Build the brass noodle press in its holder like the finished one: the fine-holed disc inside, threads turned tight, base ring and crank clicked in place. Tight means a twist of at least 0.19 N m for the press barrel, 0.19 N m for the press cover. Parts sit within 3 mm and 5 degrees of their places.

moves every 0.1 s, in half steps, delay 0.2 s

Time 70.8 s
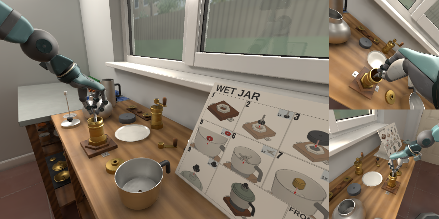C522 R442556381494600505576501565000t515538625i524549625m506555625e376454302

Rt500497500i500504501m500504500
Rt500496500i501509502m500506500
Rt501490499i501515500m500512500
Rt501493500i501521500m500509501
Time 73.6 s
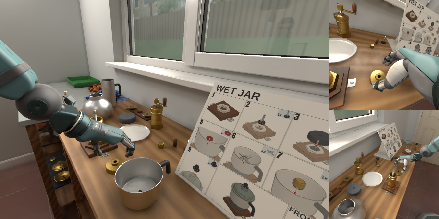C522 R466576352498594535600500507068t515505624i524588625m507588625e391459302

hold
Ri500501500m500499500
Rt500496501i498506501m499488498
Rt500490500i495512500m498467482
Rt500486499i493514499m499460463
Rt500487498i493511498m501471457
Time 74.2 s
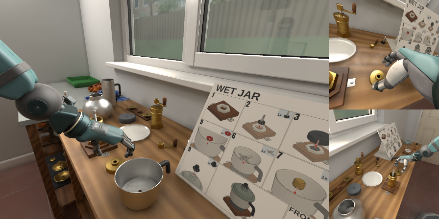C522 R466576352498594535600500507068t515501625i522595626m505574621e391459302

Rm501487471
hold
Rm500498493
hold
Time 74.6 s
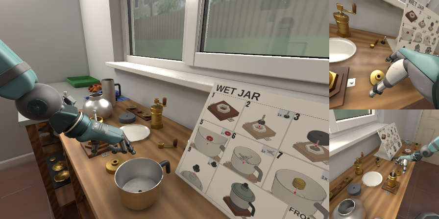C522 R466576352498594535600500507071t515488623i515604624m506544579e391459302

R500508500t500511501i500487501
R500524500m500500499
R502536501t500515501i500487500
R502538501t500503500i501500500
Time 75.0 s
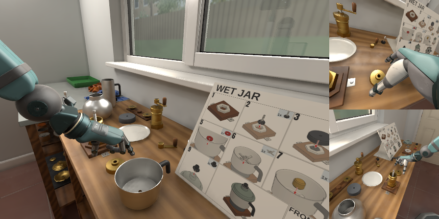C522 R466578352498594535600500507057t515496624i515593626m506543574e392460303

R500534500t500509501i500494501m500500498
R499532497t500502500i500497500m500501500
R501522498t500508500i500491500m500500499
R500510500t501510500i501490500m500500497
